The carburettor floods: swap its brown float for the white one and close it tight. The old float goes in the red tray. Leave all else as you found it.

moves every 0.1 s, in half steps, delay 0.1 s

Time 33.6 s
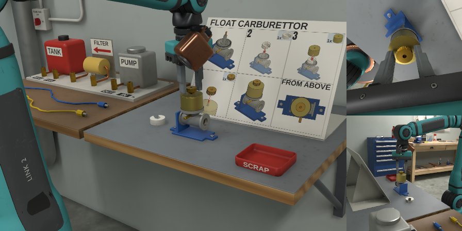C520 R510584507500600500590500544034

hold
R500498498500500500486
hold
R498498498
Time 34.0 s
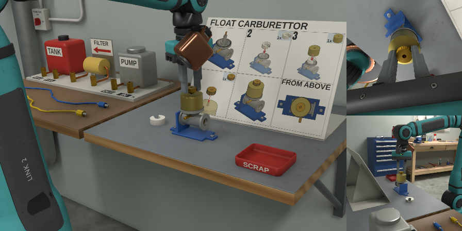C520 R510584507500600500590500544025

hold
R498498498500492500500
R498496498500452500500
R498496498500408500500
R498496498500376500500
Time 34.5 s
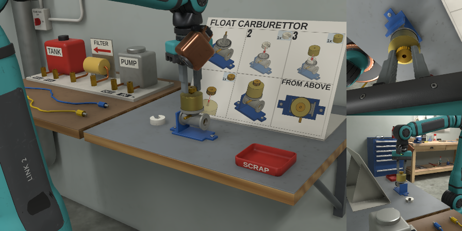C520 R510584507500600500583500556025

R498496498500366500500
R498496498500362500500
R498496498500362500500
R498496498502362500500
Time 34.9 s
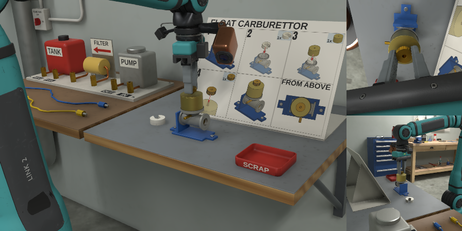C520 R510584507499600499516501599025

R498496500502362500500
R500494500502362500500
R500494500502362500500
R498494500502362500500
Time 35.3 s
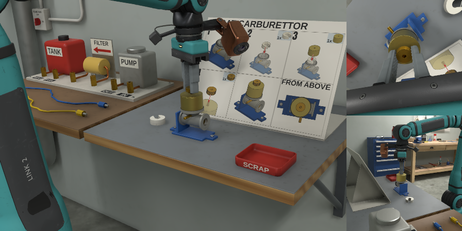C520 R510584507500600499438500578025

R498494500502362500500
R498494500502362500500
R498494500502362502500
R498494500502362502500
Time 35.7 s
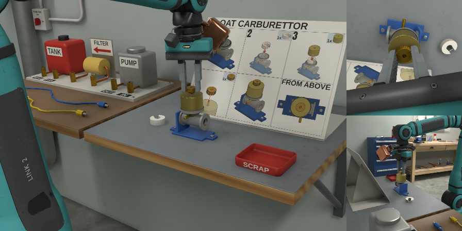C520 R510584507500600499400500506024

R498494500500362502500
R498494500500362502500
R498492500500364502500
R498494500500364502500
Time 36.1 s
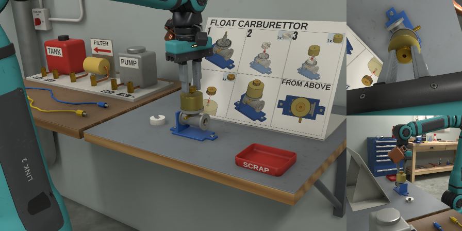C520 R510584507501600499429500430024

R498496498502362502500
R498498498500362502500
R498498500500370500500
R498498500500410500500
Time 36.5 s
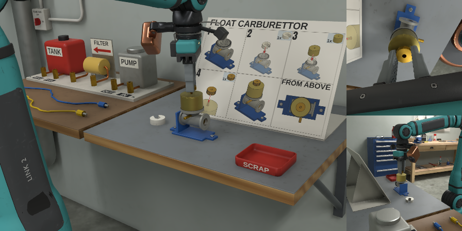C520 R510583507500600500504500400024

R498498500500454500500
hold
hold
hold
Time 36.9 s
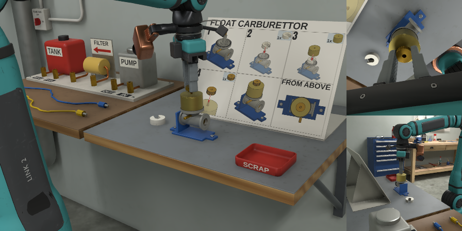C520 R510583507500600500533500406024

R498484498
R497470493500498500500
R488462479500496500500
R476464458500494500500
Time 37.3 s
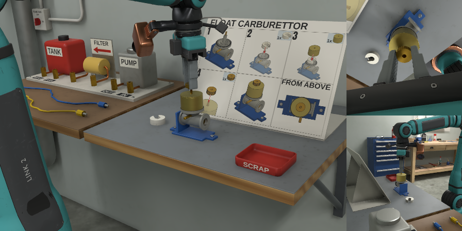C520 R509580506500600500534500406024

R459476429500492500500
R449494408500490500500
R447532406500488500500
R455568420500486500500
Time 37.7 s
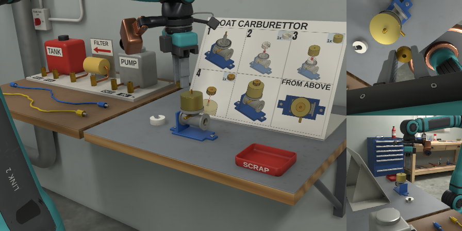C520 R502579493500600500539500408024

R471600449498486500500
R487612475498488500500
R495610493500490500500
R498598498500490500500
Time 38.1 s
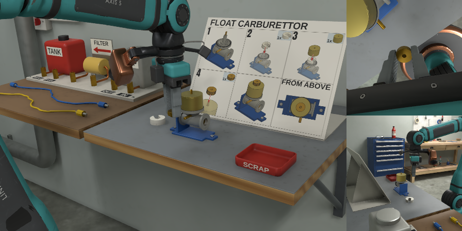C520 R498597487500600500546499411024

R498582498500492500500
R498566498500494500500
R498548500502496500500
R498536500502496500500
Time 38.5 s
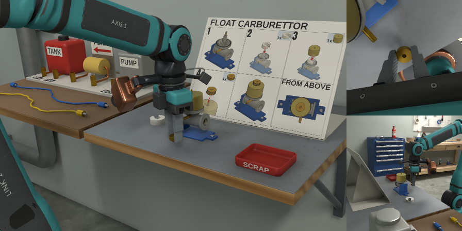C520 R498611487500600500550500413024

hold
R500508498
hold
hold
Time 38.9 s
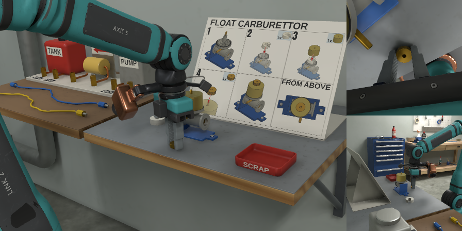C520 R498613487500600500551500414024

hold
R498498500500500500540
R498498500500500500540
R498498500500500500540
R498498498500500500524
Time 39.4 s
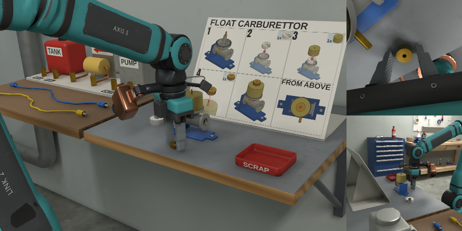C520 R498613487500600500551500414063

hold
hold
R500494500500502500500
R500466500500518500500
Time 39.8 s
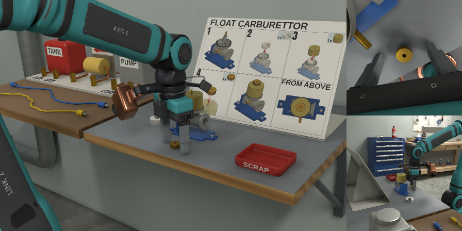C520 R498613487500600500551500414076

R500430500500536500500
R498392498500556500500
R500370500500568500500
R504360509500574500500
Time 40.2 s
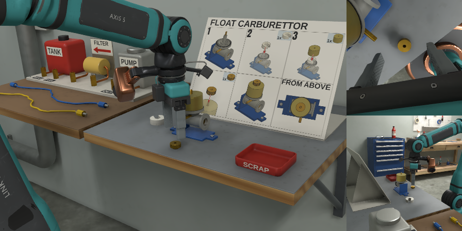C520 R498598487500600500525500403076

R513366525500576500500
R531402557500576500500
R548446587500574500500
R555486601500568500500
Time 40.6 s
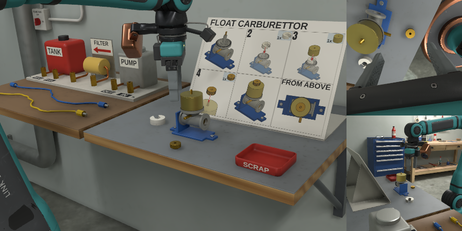C520 R503579494500600500480500402076

R551514592500562500500
R533536562500552500500
R517554530500544498500
R502556509500534498500
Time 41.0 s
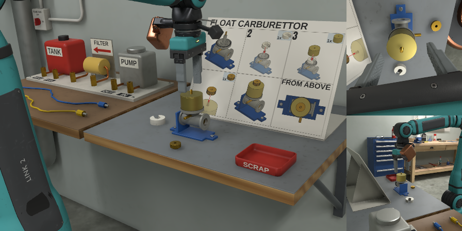C520 R510586507500600499445499416076

R500548500502524498500
R498528500502514500500
hold
hold
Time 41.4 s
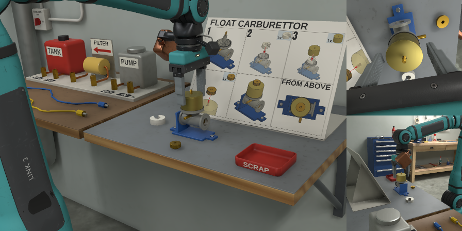C520 R510591507500600500438499421076

hold
R500496498500500498476
hold
hold
hold
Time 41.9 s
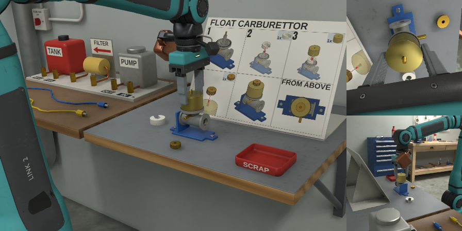C520 R510591507500600500438500421057

R498496498
R498480498
R498462498
R498446500
R496440499
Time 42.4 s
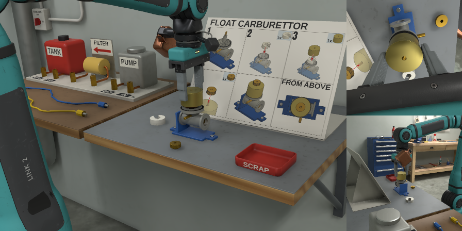C520 R510585507500600500438500421057

R479434502
R454434505
R416452510
R387474514
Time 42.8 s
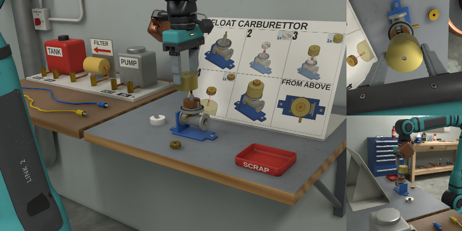C520 R503575508501600500438500421057

R368494517
R366506518
R385534516
R410570511
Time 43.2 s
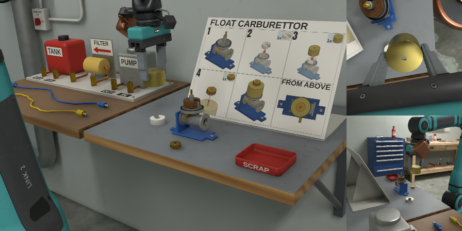C520 R481576512501600499438500421057

R448600506
R475610501
R492606498
R498594498
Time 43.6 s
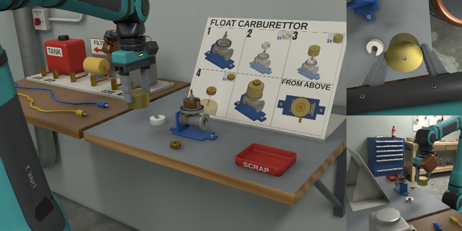C520 R475594513500600499438500421057

R498578498
R498564498
R498548498
R498534498
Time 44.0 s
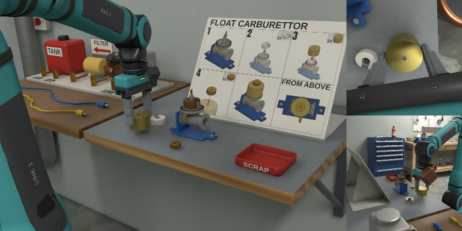C520 R474607512500600500438500421057

R500518498
hold
hold
hold
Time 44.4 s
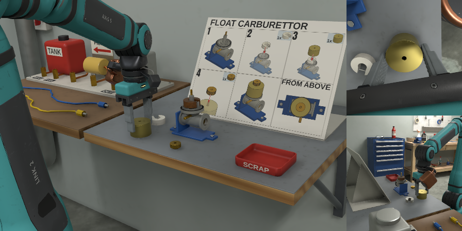C520 R475609512500600500438500421057

R498498500500500500512
hold
hold
hold
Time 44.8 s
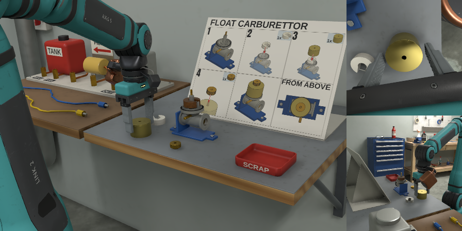C520 R474609513500600500438500421069

R500492498
R500466498
R500432498
R498396498
R503376496
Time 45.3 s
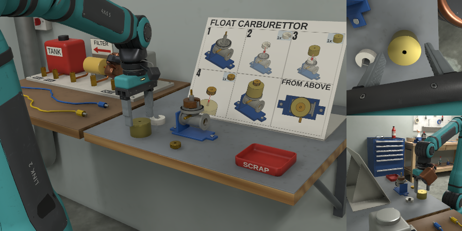C520 R475600512500600500438500421069

R519372496
R546384493
R584420488
R616458482
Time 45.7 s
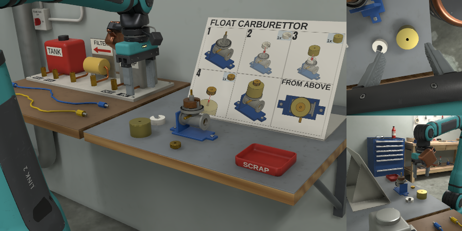C520 R481580512500600500438500421069

R633486479
R633500479
R612518481
R587538485
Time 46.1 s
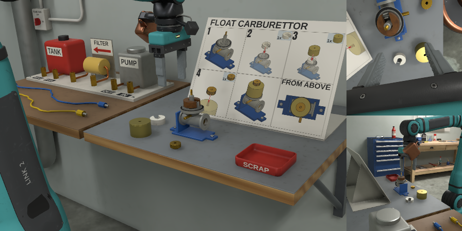C520 R503579509499600500438500421069

R551554490
R524562493
R507558497
R500546498
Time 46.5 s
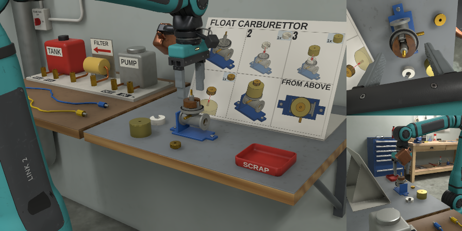C520 R510589507500600500438500421069

R498526498
R498510498
hold
hold
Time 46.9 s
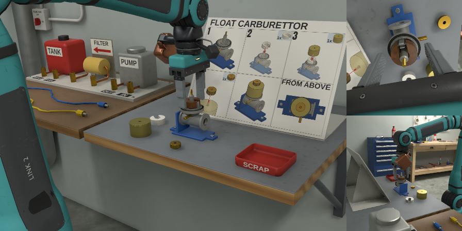C520 R510593507500600500438500421069

R500498500500500500467
hold
hold
R498498498
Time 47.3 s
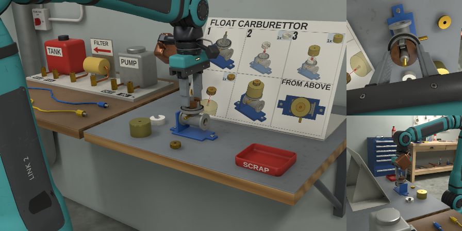C520 R510593507500600500438500421042

R498496498
R498480498
R498464498
R498448498
R500440498
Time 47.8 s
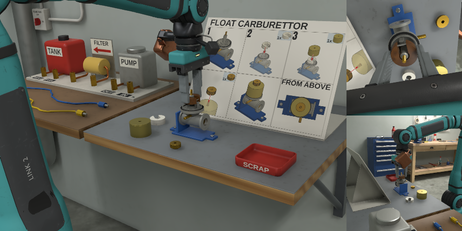C520 R510588507500600500438500421042

R504430493
R511426484
R529448455
R551480427
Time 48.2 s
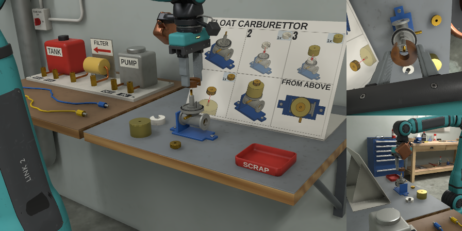C520 R512576505500600500438500421042

R568514403
R574532394500500500500
R578540393
R582540394
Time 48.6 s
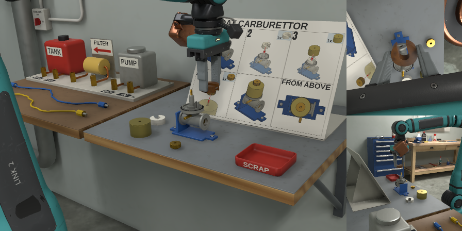C520 R524580488499600501438500421042

R583538398
R583534400
R579532408
R572528416
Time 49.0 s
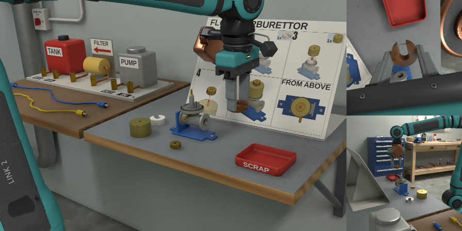C520 R538587471499600501438500421042

R561530430
R548534444
R532540462
R519540477
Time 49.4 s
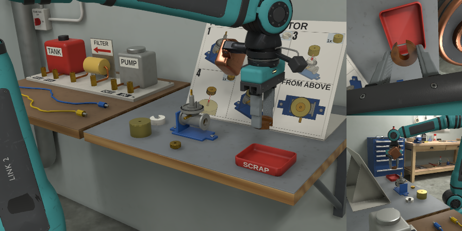C520 R548594460500600500438500421042

R506528491
hold
hold
hold
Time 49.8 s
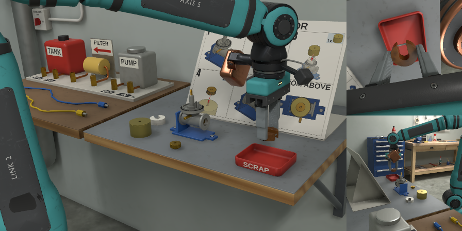C520 R549597459500600500438500421042

R496524499
R494550499
R494568499
R496564499
R496552499
